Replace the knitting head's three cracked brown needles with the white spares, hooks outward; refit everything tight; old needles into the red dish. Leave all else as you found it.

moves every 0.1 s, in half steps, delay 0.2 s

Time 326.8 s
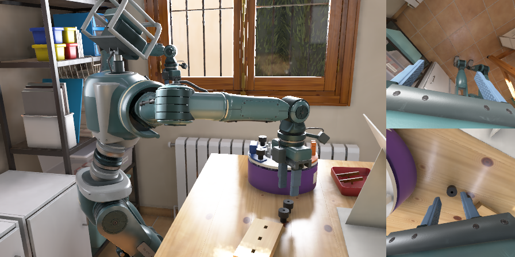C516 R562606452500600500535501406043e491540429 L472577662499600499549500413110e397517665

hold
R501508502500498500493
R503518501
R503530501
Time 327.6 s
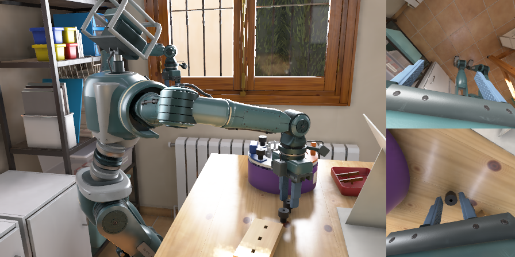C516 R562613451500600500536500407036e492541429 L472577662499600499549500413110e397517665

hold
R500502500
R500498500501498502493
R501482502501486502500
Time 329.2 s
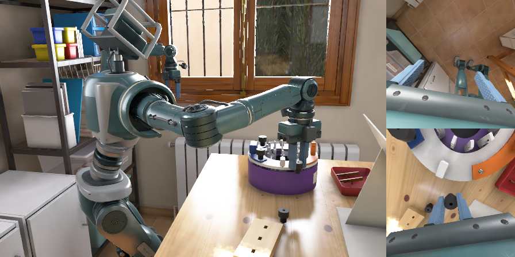C516 R572593467500600500586500551025e505553433 L472577662499600500549500413110e397516665

R524470537501396502500e550530537
R522474538501398502500e539508532
R521478537501402502500e530490526
R520488532501416502500e526488522
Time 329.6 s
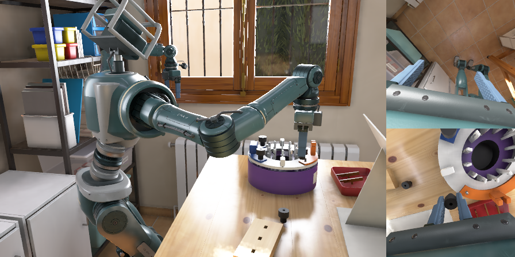C516 R576587474500600500534500594025e516562440 L472577662499600500549500413110e397517665

R518498529502436499500
R511502517502464499500
R503504505500488500500
R500502500500498500500
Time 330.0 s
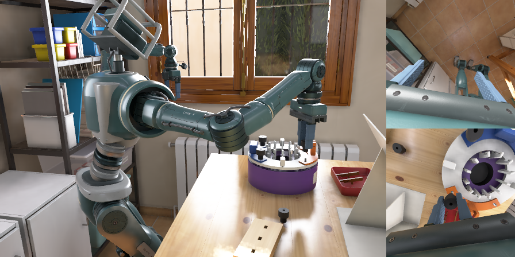C516 R581583481500600500472500596025e522560446 L472577662499600499549500413110e397517665

hold
hold
R500502500
R503506501
R503508501
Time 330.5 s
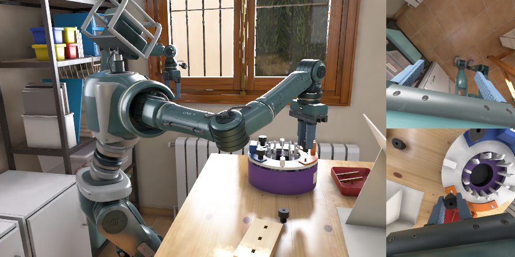C516 R581584482500600500466500594025e522560446 L472577662499600499549500413110e397516665

R501510502500498500500
R500510500
R499510498
R500510500
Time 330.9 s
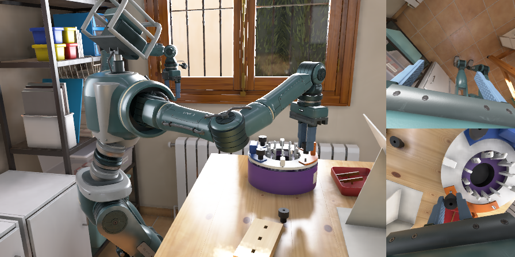C516 R581586482500600500465500594025e522561446 L472577662499600499549500413110e397516665

R500510500
R500510500
R500510500
R500512500
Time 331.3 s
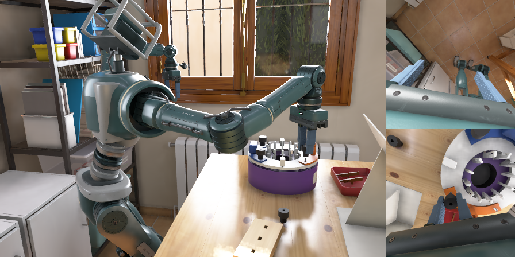C516 R581588482500600500465500594025e521561446 L472577662499600499549500413110e397516665

R500512500
R500510500
R500508500
R500510500
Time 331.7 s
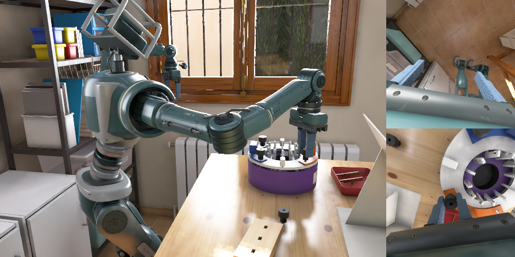C516 R581590482500600500465500594025e521561445 L472577662499600499549500413110e397516665

R500512500
R500516500
hold
R500502500
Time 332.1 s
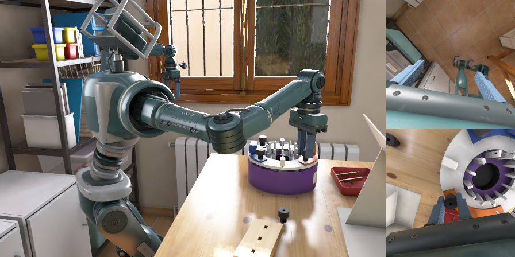C516 R581591482500600501465500594025e520561445 L471577663500600499549500413110e397516665

hold
hold
hold
hold
hold
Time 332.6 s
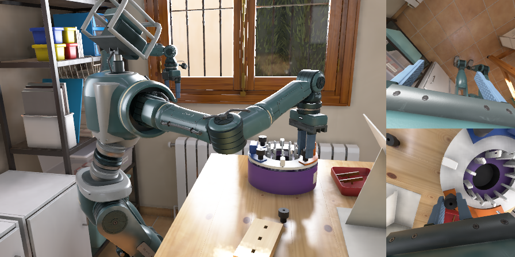C516 R581591482500600500465500594025e520561445 L472577662499600499549500413110e397516665

R500502500500546500500
R500502500497592499500
R500502500497608499500
R502502499497608499500
R501502497497608499500
